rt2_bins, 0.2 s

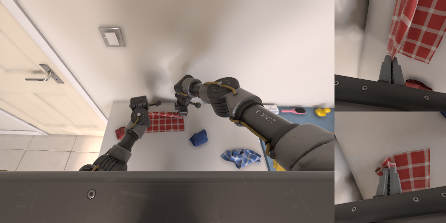R 567 -87 814, 4 0 -100, -100 -4 -4, 2. L 551 128 862, 34 1 -94, -94 -4 -34, 2. Base. Head 0 60. Camera 117 0 1619, 50 0 -87, 0 -100 0

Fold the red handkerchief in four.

0 128 128 128 128 128 128 255 128 128 128 128 128 128 243 128 128 128 128 128
